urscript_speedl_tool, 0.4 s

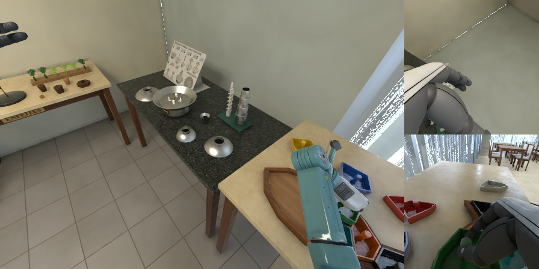R 446 517 258, 54 80 26, 45 -1 -90, 5, tips 16 31 124, 16 58 125, 7 45 63. L -327 80 314, 92 -17 36, 35 -9 -93, 96, tips 15 12 123, 21 -106 124, 4 -106 125. Base. Camera 609, 0 69 73, 100 0 0

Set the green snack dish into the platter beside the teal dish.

speedl(in_tool([-0.013, 0.001, 0.017, 0.01, -0.04, -0.02]), a=5) # right
rq_move(255) # right
set_thumb([-0.004, 0.000, 0.000]) # right
set_index([0.000, 0.000, 0.000]) # right
set_middle([0.000, 0.000, 0.000]) # right
speedl(in_tool([0.000, 0.000, 0.000, 0.00, 0.00, 0.00]), a=5) # left
rq_move(0) # left
set_thumb([0.000, 0.000, 0.000]) # left
set_index([0.000, 0.000, 0.000]) # left
set_middle([0.000, 0.000, 0.000]) # left
set_base([0.000, 0.000, 0.000])
